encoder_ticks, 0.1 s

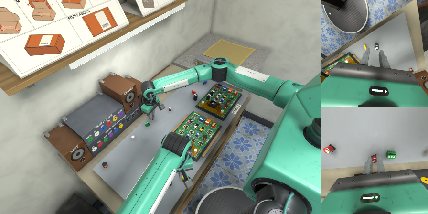R joints 85 12 -95 65 -92 82 -131, 702 -28 40, 0 0 -100, -8 100 0, 14. L joints 97 59 -89 142 -83 92 -138, 362 218 167, 0 0 -100, 66 75 0, 29. Torso joints 639. Base. Camera 199 467 867, 45 -52 -73, -78 -62 -4
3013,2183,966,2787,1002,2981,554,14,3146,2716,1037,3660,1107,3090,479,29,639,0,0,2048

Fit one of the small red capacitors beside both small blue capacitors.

3044,2218,978,2880,1013,3010,723,0,3147,2716,1037,3661,1107,3090,480,29,639,0,0,2048
